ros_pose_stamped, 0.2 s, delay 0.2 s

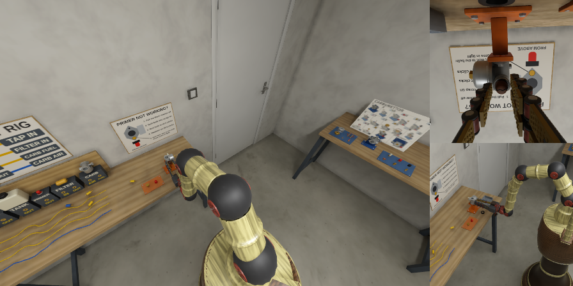R 749 13 976, 100 0 1, 0 100 0, 29. Base. Camera 45 144 1841, 56 -42 -71, -59 -81 0
pose: {position: {x: 0.7493, y: 0.0132, z: 0.9761}, orientation: {x: 0.000, y: 0.705, z: 0.000, w: 0.710}}
gripper: {position: 0.0286}
base: {forward: 0.0000, left: 0.0000, turn_left: 0.000}

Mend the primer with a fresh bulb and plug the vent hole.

pose: {position: {x: 0.7495, y: 0.0134, z: 0.9755}, orientation: {x: 0.000, y: 0.705, z: 0.001, w: 0.709}}
gripper: {position: 0.0115}
base: {forward: 0.0000, left: -0.0001, turn_left: 0.000}
